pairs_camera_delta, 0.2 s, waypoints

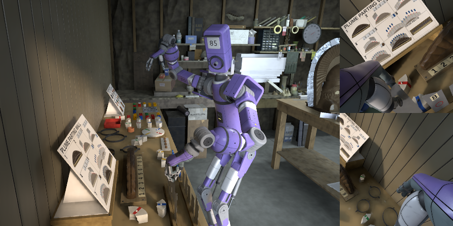R -95 -305 1711, -1 96 28, -90 11 -41, 96, tips 15 -12 123, 21 106 124, 4 106 125, -13 107 122. L 14 274 1048, -10 96 27, 98 5 16, 0, tips 14 -41 124, 23 -52 125, 3 -50 125, -10 -40 59. Base. Camera 737, 1 -96 -28

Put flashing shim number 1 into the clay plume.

R: position x=+0 y=+0 z=+0 thumb thumb_x=+0 thumb_y=+0 thumb_z=+0 | L: position x=-2 y=-46 z=-11 rotation rx=+0.1 ry=+0.1 rz=-0.1 thumb thumb_x=+3 thumb_y=-24 thumb_z=-11 index index_x=-2 index_y=+11 index_z=-5 middle middle_x=+2 middle_y=+11 middle_z=-7 ring ring_x=+0 ring_y=-1 ring_z=-2 | base forward=+0 left=+0 turn_left=+0.0
